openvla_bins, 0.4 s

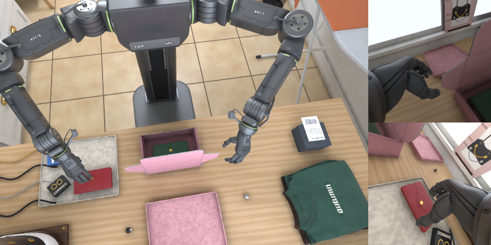R -402 187 930, -2 36 93, 61 75 -27, 69, tips 13 -1 105, 18 80 105, 3 80 105, -10 81 102, -22 78 90. L 159 112 863, -51 40 76, -16 -92 37, 40, tips 13 -13 105, 17 -65 106, 3 -65 105, -11 -66 102, -23 -68 92. Base. Camera 1035, 2 -37 -93

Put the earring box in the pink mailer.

61 161 124 129 120 110 218 128 128 128 128 128 128 128 128 128 128 128 128 128 128 128 128 128 128 128 128 128 124 128 128 128 128 128 128 128 128 128 128 128 128 128 128 128 128 128 128
